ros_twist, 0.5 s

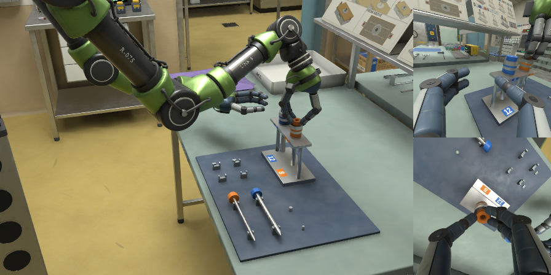R 641 -255 197, -4 4 -100, -46 89 5, 15, tips 0 -17 144, 12 14 146, -12 16 146. L 664 -63 157, 69 -72 0, -72 -69 0, 45, tips 0 31 145, 12 -30 146, -12 -30 146. Base. Camera -81 -1025 735, 43 75 -50, 86 -51 -2

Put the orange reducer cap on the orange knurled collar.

right_twist: {linear: {x: 0.001, y: 0.001, z: 0.015}, angular: {x: 0.00, y: 0.00, z: 0.00}}
right_gripper: {position: 0.024}
right_thumb: {thumb_x: 0.000, thumb_y: -0.015, thumb_z: 0.004}
right_index: {index_x: 0.000, index_y: 0.018, index_z: 0.003}
right_middle: {middle_x: 0.000, middle_y: 0.019, middle_z: 0.004}
left_twist: {linear: {x: 0.000, y: 0.000, z: 0.000}, angular: {x: 0.00, y: 0.00, z: 0.00}}
left_gripper: {position: 0.045}
left_thumb: {thumb_x: 0.000, thumb_y: 0.000, thumb_z: 0.000}
left_index: {index_x: 0.000, index_y: 0.000, index_z: 0.000}
left_middle: {middle_x: 0.000, middle_y: 0.000, middle_z: 0.000}
cmd_vel: {linear: {x: 0.000, y: 0.000}, angular: {z: 0.000}}
